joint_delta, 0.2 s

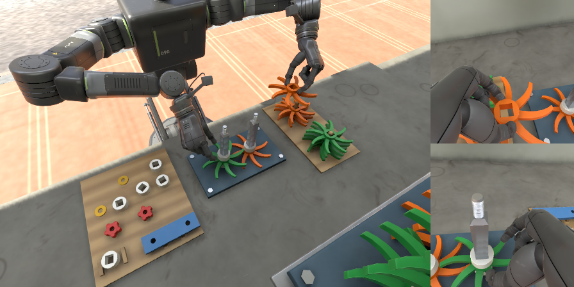R joints 113 36 -106 115 -131 66 -52, 564 -60 90, 22 45 -87, 90 -43 0, 31, tips 15 16 124, 14 78 125, 7 44 65, -10 41 58, -22 41 52. L joints 113 72 -86 115 83 -59 67, 529 247 190, 9 -49 -87, -99 -17 0, 20, tips 15 -23 124, 15 -71 125, 7 -44 63, -10 -41 57, -22 -41 52. Torso joints 174. Base. Camera 905 -223 626, -54 26 -80, 46 89 -1

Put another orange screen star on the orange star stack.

R513591496554505485461504t500497500i501502500m500500506r500499505l500499503 L520423520481488458561485t501481495i503519495m500499499r499499499l500500499 B500500500
